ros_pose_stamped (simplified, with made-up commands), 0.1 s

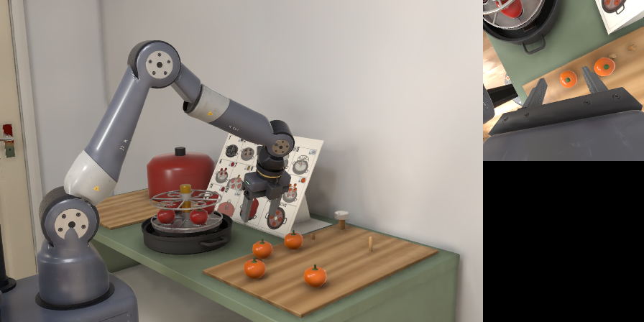R 534 -63 125, 7 40 -92, 99 -15 1, 72. Base. Camera -413 -1142 562, 62 75 -20, 77 -64 -3
pose: {position: {x: 0.5337, y: -0.0627, z: 0.1252}, orientation: {x: -0.743, y: -0.637, z: -0.158, w: 0.131}}
gripper: {position: 0.0723}
base: {forward: 0.0000, left: 0.0000, turn_left: 0.000}

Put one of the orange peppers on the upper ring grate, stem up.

pose: {position: {x: 0.5370, y: -0.0767, z: 0.0906}, orientation: {x: -0.737, y: -0.642, z: -0.163, w: 0.137}}
base: {forward: 0.0000, left: -0.0002, turn_left: 0.000}
